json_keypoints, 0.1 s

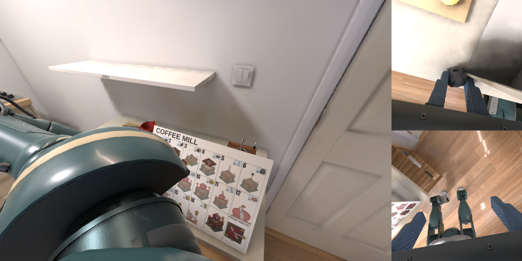R 391 -143 418, 0 0 -100, 0 -100 0, 110. L 53 475 19, -11 -9 -99, 62 -79 0, 27. Base. Head 57 34. Camera 77 74 557, 45 69 -56, 84 -54 0
{"right": {"points": [391.3, -142.8, 538.1, 391.3, -77.8, 418.1, 391.3, -207.8, 418.1]}, "left": {"points": [66.3, 486.0, 137.6, 67.5, 456.4, 19.0, 38.6, 493.3, 18.8]}, "base": [0.0, 0.0, 0.000], "head": [0.998, 0.599]}

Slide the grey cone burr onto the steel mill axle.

{"left": {"points": [62.3, 492.0, 141.6, 54.9, 473.2, 22.9, 42.8, 489.2, 22.8]}, "base": [0.1, 0.0, 0.000]}
